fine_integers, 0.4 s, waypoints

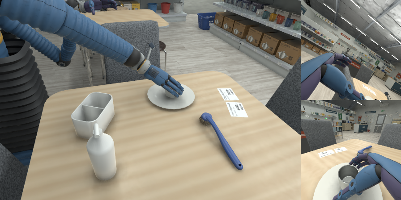R 904 -476 802, 63 18 -76, 34 -94 6, 98, tips 15 -17 142, 23 96 142, 6 96 142, -10 97 137. L 674 11 1042, 40 -91 -10, -90 -38 -23, 116, tips 15 27 139, 23 -111 142, 6 -111 142, -11 -111 137. Camera 601 -1165 1282, 22 77 -60, 96 -27 1
90441,-47565,80221,-28308,-5322,-10682,9766,1525,-1697,14240,2295,9556,14223,631,9582,14209,-1033,9659,13744,67378,1148,104185,15182,-12539,15958,11620,1506,2676,13883,2306,-11090,14216,605,-11080,14211,-1055,-11149,13747

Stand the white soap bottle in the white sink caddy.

87373,-48463,85715,-28553,-4549,-10795,9499,1532,-1355,14128,2291,9578,14221,626,9622,14205,-1028,9685,13742,67375,1167,104188,15169,-12535,15972,11620,1505,2676,13883,2306,-11090,14216,605,-11079,14211,-1056,-11148,13747
